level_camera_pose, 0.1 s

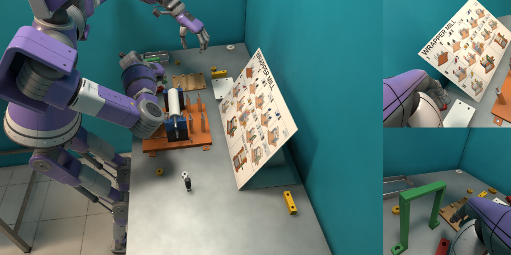R -225 812 1093, -18 95 25, 81 0 58, 72, tips 15 -12 123, 16 106 124, 6 44 74, -10 40 66. L -39 644 1071, 0 100 0, -91 0 42, 52, tips 15 -13 124, 21 -80 125, 5 -81 125, -13 -81 122. Base. Camera 878, -5 71 70, 100 7 0
R444703523482595525581500558072t500500500i500500500m500500500r500500500 L490661518500600500409500542052t500500500i500500500m500500500r500500500 B500500500

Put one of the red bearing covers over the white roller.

R444705523482595525581500558072t500501500r500500501 Lt500501500
